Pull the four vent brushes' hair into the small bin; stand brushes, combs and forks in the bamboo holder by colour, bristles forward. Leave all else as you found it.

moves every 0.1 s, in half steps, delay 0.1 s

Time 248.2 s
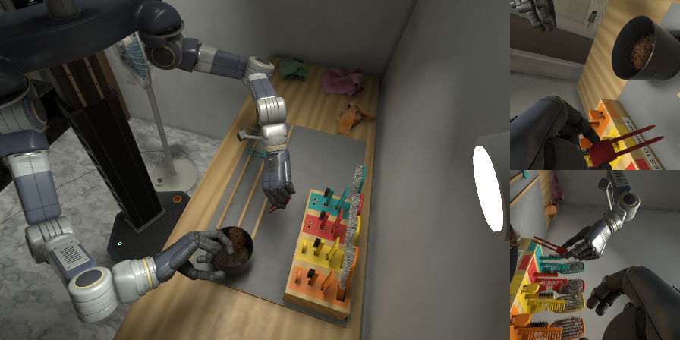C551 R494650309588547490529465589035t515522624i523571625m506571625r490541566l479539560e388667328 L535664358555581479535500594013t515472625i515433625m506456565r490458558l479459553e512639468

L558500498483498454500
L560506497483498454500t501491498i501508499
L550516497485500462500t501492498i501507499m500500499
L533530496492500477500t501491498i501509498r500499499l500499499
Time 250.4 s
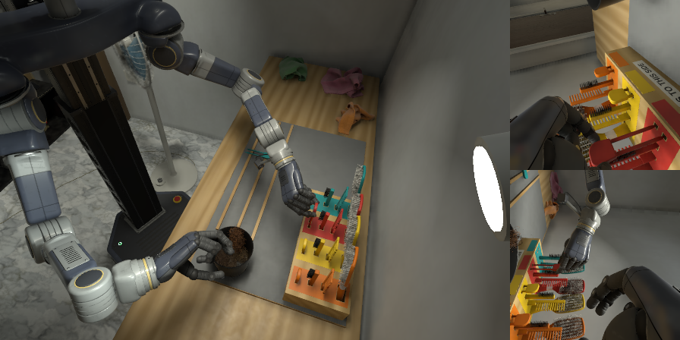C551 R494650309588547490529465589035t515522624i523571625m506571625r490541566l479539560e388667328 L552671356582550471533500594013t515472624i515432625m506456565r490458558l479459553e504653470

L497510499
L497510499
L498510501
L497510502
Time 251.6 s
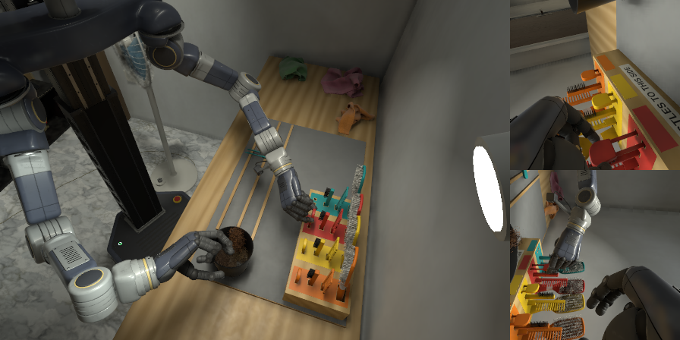C551 R494650309588547490529465589035t515522624i523571625m506571625r490541566l479539560e388667328 L552679356582550471533500594013t515472624i515432625m506456565r490458558l479459553e501657470

L498508501
L498508501
L498510501
L498510501
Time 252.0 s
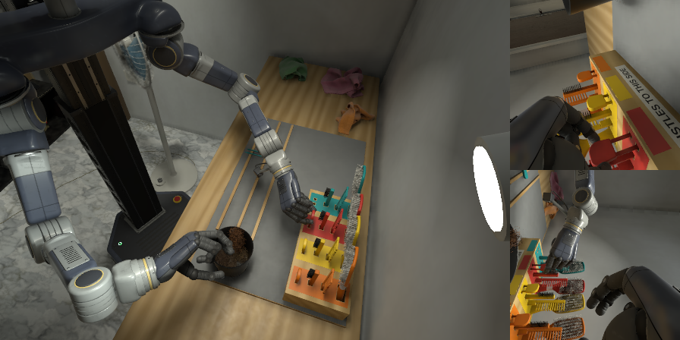C551 R494650309588547490529465589035t515522624i523571625m506571625r490541566l479539560e388667328 L552681356582550471533500594013t515472624i515432625m506456565r490458558l479459553e500658470

L498510501
L497510502
L497508502
L498506501
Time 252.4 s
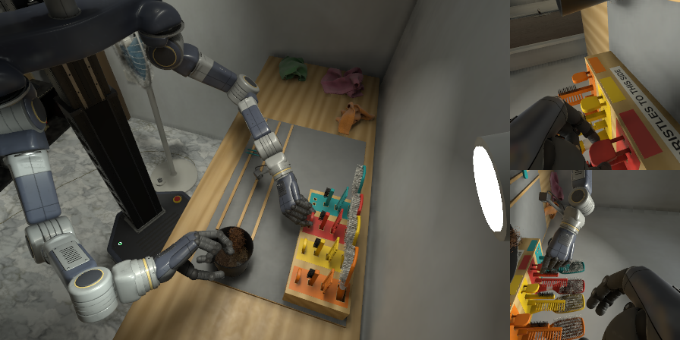C551 R494650309588547490529465589035t515522624i523571625m506571625r490541566l479539560e388667328 L552684356582550471533500594013t515472624i515432625m506456565r490458558l479459553e499660470

hold
hold
Lt501494499i501506499
L499500503t500497499i500503499
L497502502t500501500i500499500
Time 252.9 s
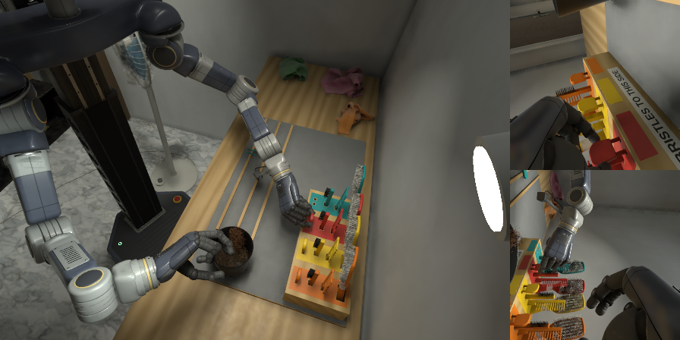C551 R494650309588547490529465589035t515522624i523571625m506571625r490541566l479539560e388667328 L552685356582550471533500594013t515472624i515432625m506456565r490458558l479459553e499660470

L490496504t500502500i500498500
L484484508t500503500i500497500
L475472516501500502500t500504500i500496500
L470464527504500510500t500505500m500501503r500500502l500500502
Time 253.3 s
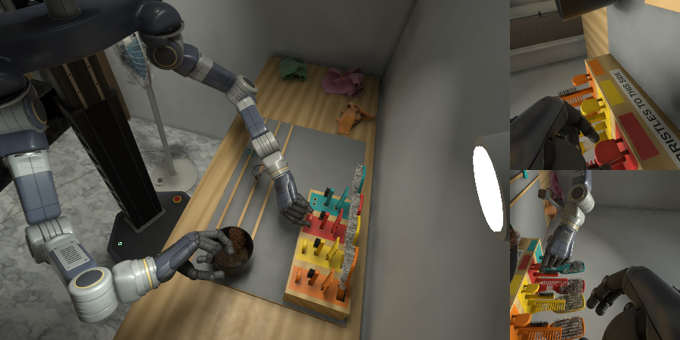C551 R494650309588547490529465589035t515522624i523571625m506571625r490541566l479539560e388667328 L549682358582550471533500594019t515475624i515429625m506456565r490458558l479459553e498660472

L472468553508500523500m500501505r500502503l500500503
L478480578513500539500m500500506r500501503l500501503
L480488588517502546500m500500505l500500503
L482490590517502546500t500501500m500500504r500500502l500500502e516430559
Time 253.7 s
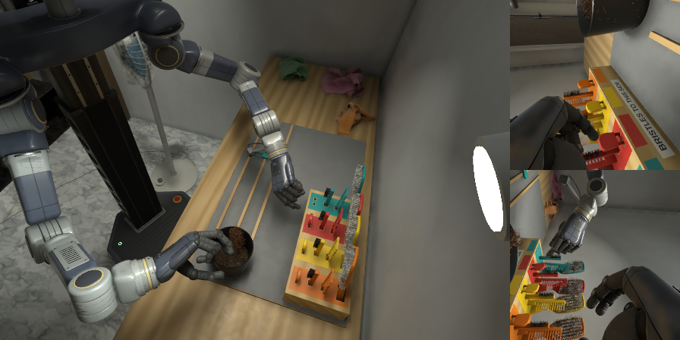C551 R494650309588547490529465589035t515522624i523571625m506571625r490541566l479539560e388667328 L543678373566571477534500594023t515479624i515427625m506456572r490459561l478460556e502648484

L482490590516500547500r500500502l500500502e503446553
L480490588516502547500r500500502
L483494585516502547500r500500502
L485500581517502546500r500500502l501501501
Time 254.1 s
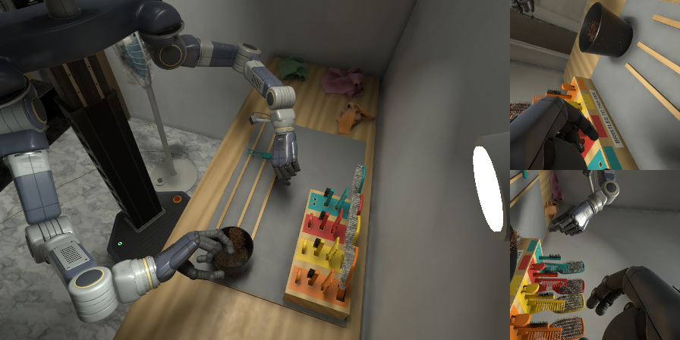C551 R494650309588547490529465589035t515522624i523571625m506571625r490541566l479539560e389667328 L538677393537592486535501594023t515479624i515426625m507457574r490459564l478460558e501640494

L486506578517500546500
L486512575518500548500r500501501
L488516574518502548500r500501501l500500501e506486501
L489518571517502546500e506486498
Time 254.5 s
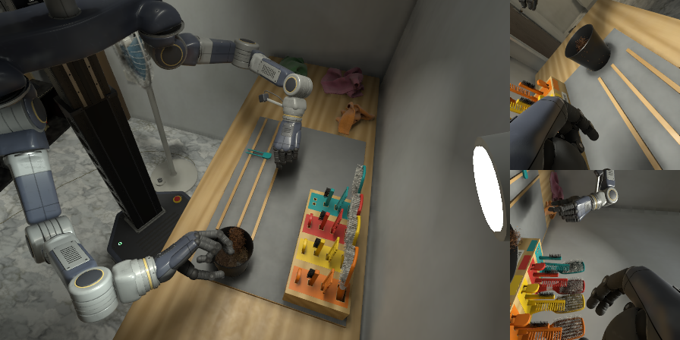C551 R494650309587547490529465589035t515522624i523571625m506571625r490541566l479539560e389667328 L533680410503600498536501593023t515479624i515426625m507457574r490460566l479461559e501637497

L489520571517500546500e507490496
L486522571517500546500
L486522571517502546500
L485526566515502542500
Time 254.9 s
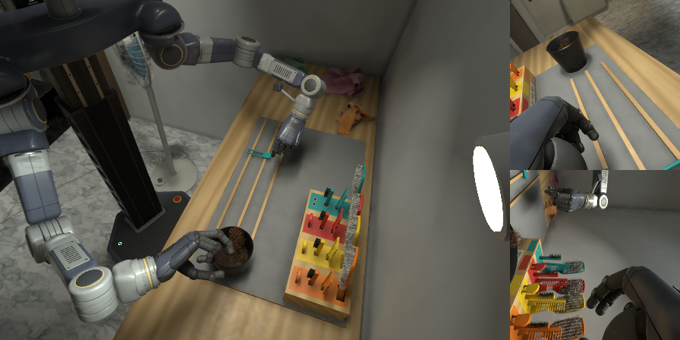C551 R494650309588547490529465589035t515522624i523571625m506571625r490541566l479539560e389667328 L529685427468594511536502593023t515479624i515426625m507457574r490460566l478461560e502637496

L488544548512502530500
L492558529508502516500
L496538512504500507500
L497512502
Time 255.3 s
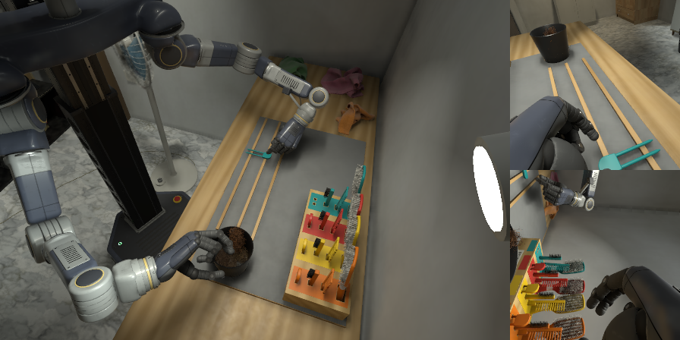C551 R494650309587547490529465589035t515522624i523571625m506571625r490541566l479539560e389667328 L527694434453587516536502593023t515479624i515426625m507457574r490460566l478461560e502641492

L497500499e505492497
hold
hold
L497498499500500500500
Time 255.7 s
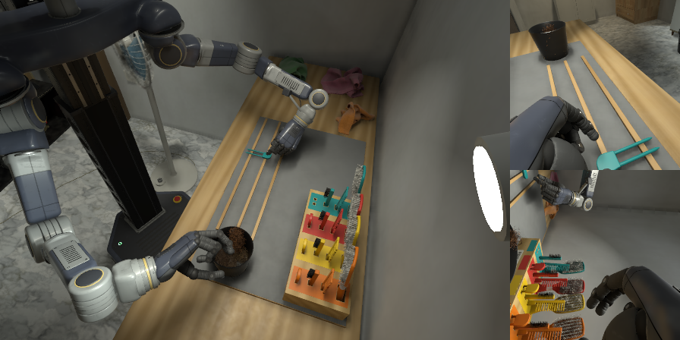C551 R494650309587547490529465589035t515522624i523571625m506571625r490541566l479539560e388667328 L527695434453587517536502593023t515479624i515426625m507457574r490460566l478461560e502640492

hold
L497498499
hold
L497498499
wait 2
L493508512
L492518524
L491522527
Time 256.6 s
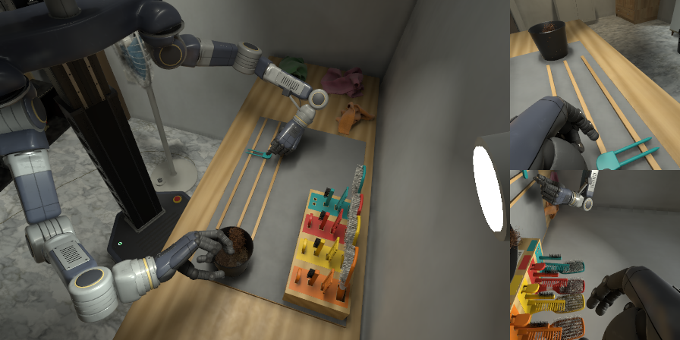C551 R494650309587547490529465589035t515522624i523571625m506571625r490541566l479539560e388667328 L527696436453587517536502593023t515479624i515426625m507457574r490460566l478461560e501641494

L491520527
L494518520
L496516512
L496514505
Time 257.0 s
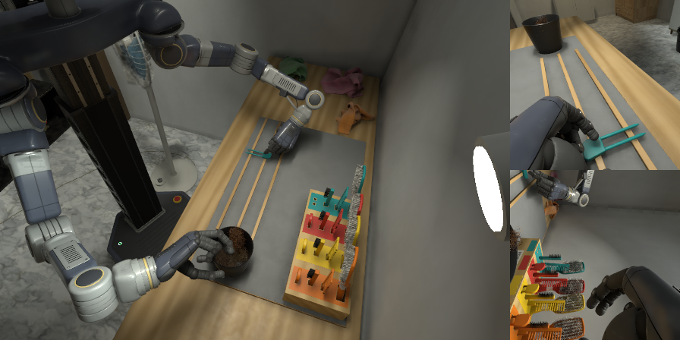C551 R494650309588547490529465589035t515522624i523571625m506571625r490541566l479539560e388667328 L526701441453587517536502593023t515479624i515426625m507457574r490460566l478461560e499643495

L497512502
L502506499
L506504498
L508504497
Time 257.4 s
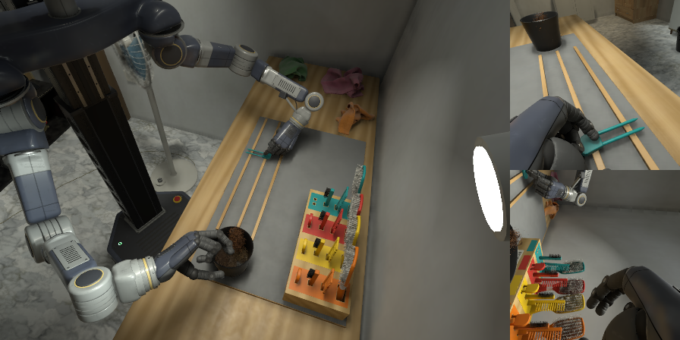C551 R493650309588547490529465589035t515522624i523571625m506571625r490541566l479539560e388667328 L526702441453587516536502593023t515479624i516427625m506457574r490460566l478461560e499643494

L508504497
L508504497
L506502498
L501498494
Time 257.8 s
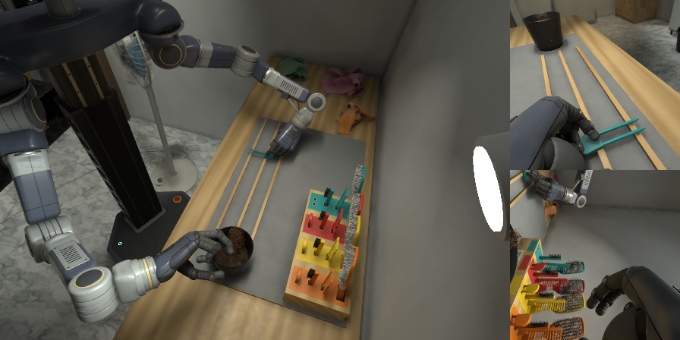C551 R494650309588547490529465589035t515522624i523571625m506571625r490541566l479539560e389667328 L528702440453587516536502593023t515479624i516427625m506457574r490460566l478461560e501643492

L498492489i499499500
L496492479i499499500
L495496470e514496484
L494504473
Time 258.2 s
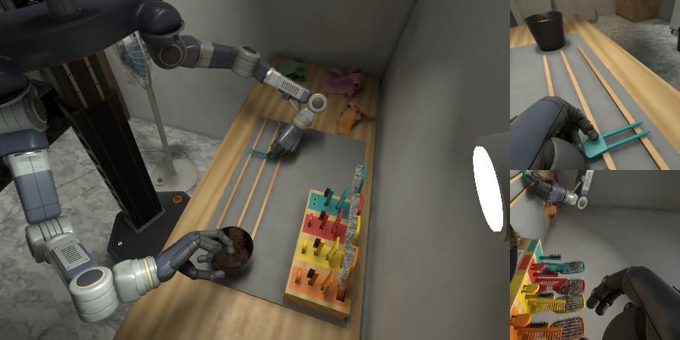C551 R494650309587547490529465589035t515522624i523571625m506571625r490541566l479539560e388667328 L528702437453587517536502593023t515479624i515427625m507457574r490460566l478461560e502643491

L496510483500500500500
L496514493
L497516499i501500500
hold
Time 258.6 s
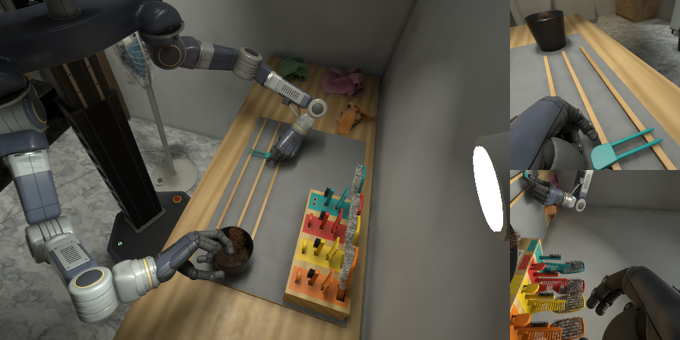C551 R494650309587547490529465589035t515522624i523571625m506571625r490541566l479539560e389667328 L528704434453587517537502593023t515479624i515427625m507457574r490460566l478461560e502644489

hold
hold
Lt500496500i500505500
hold
Lt500496500i500505500
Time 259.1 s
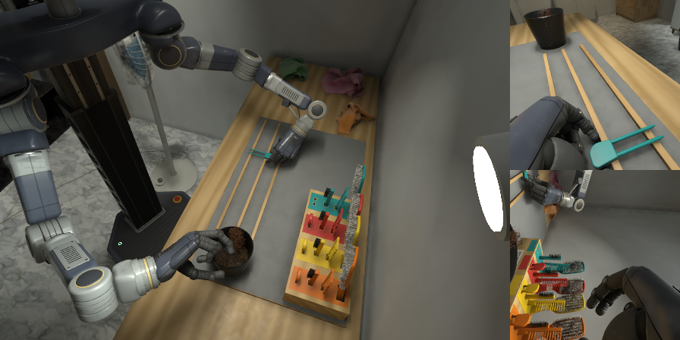C551 R494650309587547490529465589035t515522624i523571625m506571625r490541566l479539560e388667328 L528705434453587517536502593020t515478624i515429625m507457574r490460566l478461560e502644489

Lt500496500i500505500
Li500505500
Lt500497500i500505500
L497500499i500504499
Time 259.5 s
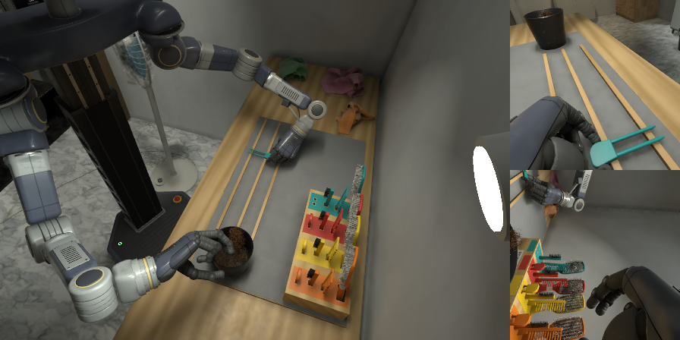C551 R494650309587547490529465589035t515522624i523571625m506571625r490541566l479539560e388667328 L528705434453587517536502593015t515474624i515433626m507457574r490460566l478461560e502644489

Lt500492498i501508497m500500498r500499498l501500498
Lt501486496i502513496m500500497r500500497
Lt501486496m500500497r500500497l501500497
L498488501t501486496i502513496m500500497r500500497
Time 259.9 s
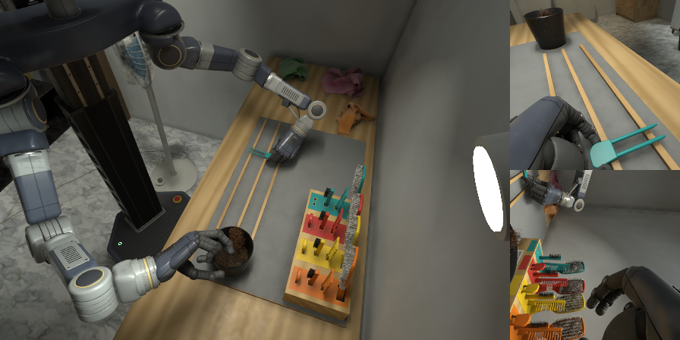C551 R494650309587547490529465589035t515522624i523571625m506571625r490541566l479539560e388667328 L528705434453587517536502593013t515473624i515434625m507456572r490460564l479461558e502644488

L498472501m500500497r500500497l500500497
L496460500t501487497m500500497r500500497
L496458500
L498468501m500500497r500499497l500499498e508482505
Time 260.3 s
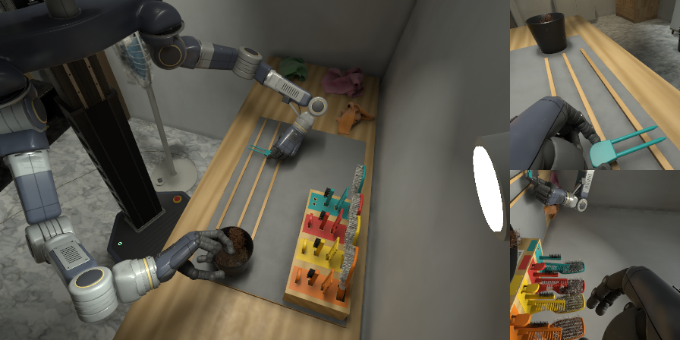C551 R494650309587547490529465589035t515522624i523571625m506571625r490541566l479539560e388667328 L527699434453587517537502593013t515473624i516435625m507456568r490460560l479461555e502642491

L498484501
Lm500500497r500499498l500499498
L497498499
Lm500499498r500499498l500499498
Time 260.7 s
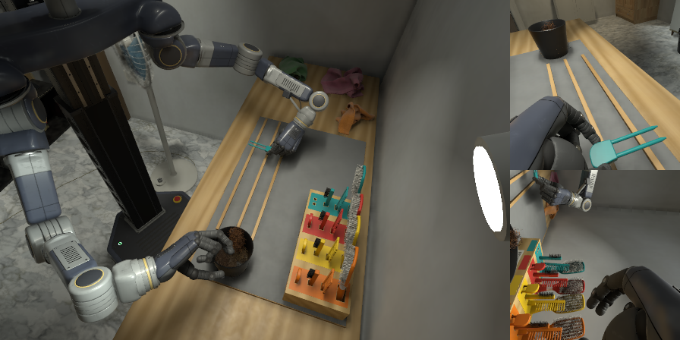C551 R494650309587547490529465589035t515522624i523571625m506571625r490541566l479539560e389667328 L528696434453587517536502593013t515473624i516435625m507456564r490459558l478459552e503640491

L496482500496500490500
L494454502488498470500
L497434492484498456500m500499499r499498499
L504432473482498452500
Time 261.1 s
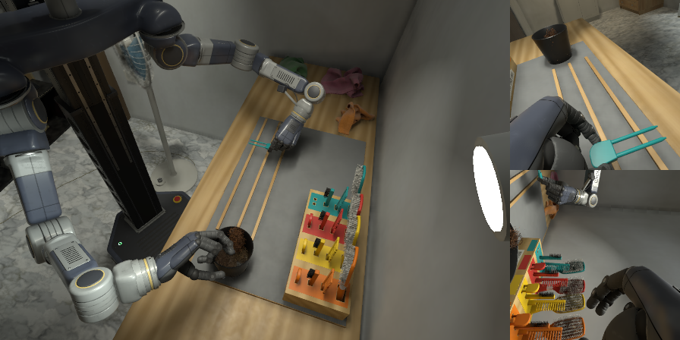C551 R494650309588547490529465589035t515522624i523571625m506571625r490541566l479539560e389667328 L528688433471595510536501593014t515473624i516435625m507455563r490458556l478458551e497639500

L516440454482498452500e486484526
L523446440482498452500
L526448433482498452500
L526450433482496452500
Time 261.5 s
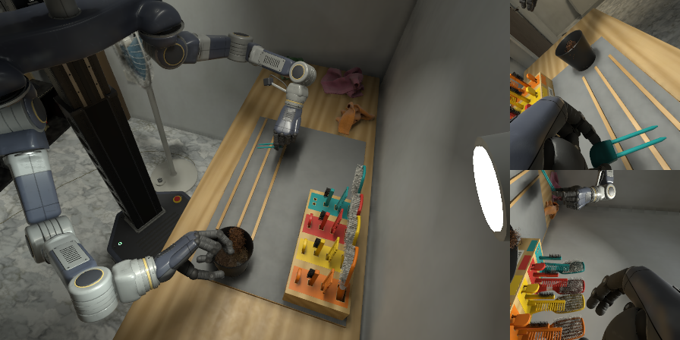C551 R494650309587547490529465589035t515522624i523571625m506571625r490541566l479539560e389667328 L535676420508600496535501594014t515473624i516435625m507455563r490457556l478458551e495636504

L526452433482496452500e506498494
L525458432482498452500e508500490
L529466430482498452500e509510485
L529478427482498452500e511518476
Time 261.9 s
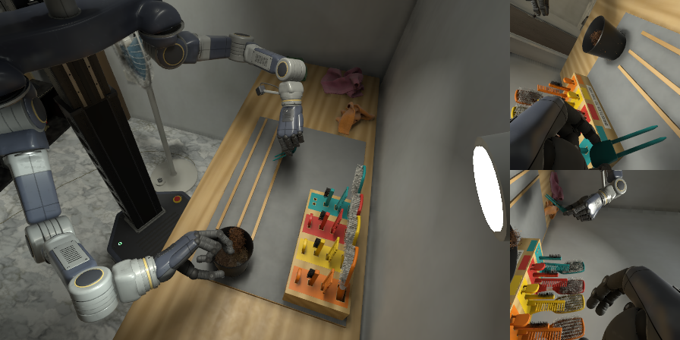C551 R494650309588547490529465589035t515522624i523571625m506571625r490541566l479539560e389667328 L543666404543589484533501594014t515473624i516435625m507455563r490457556l478458551e497637502

L529488422483498451500t502486497i501513497
L529494420483498451500
L530500417482498452500
L531506419482498452500
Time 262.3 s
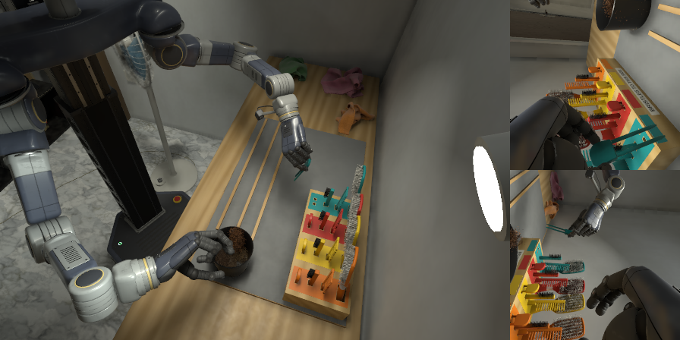C551 R494650309587547490529465589035t515522624i523571625m506571625r490541566l479539560e389667328 L551663386572565474532502595014t516473624i515434625m507455562r490457556l478458551e499644494

L528518437487498461500
L524534463494498475500
L517536486497500488500
hold
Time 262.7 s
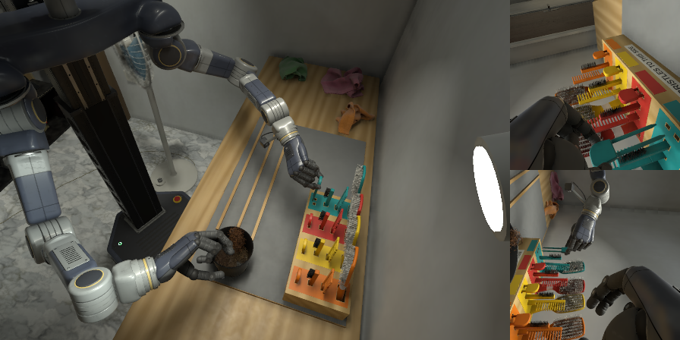C551 R494650309587547490529465589035t515522624i523571625m506571625r490541566l479539560e388667328 L558668376583547471532502595014t516473624i515434625m507455562r490457556l478458551e498653487

L499504503
hold
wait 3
L499498503
hold
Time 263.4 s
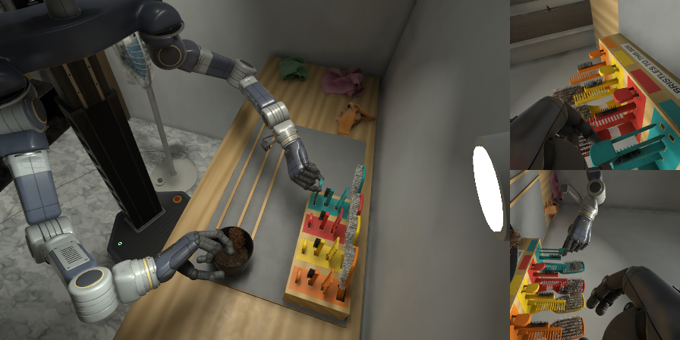C551 R494650309588547490529465589035t515522624i523571625m506571625r490541566l479539560e389667328 L558669376583547471532502595014t516473624i515434625m507455562r490457556l478458551e498653487

L499500503
hold
L498498501
hold
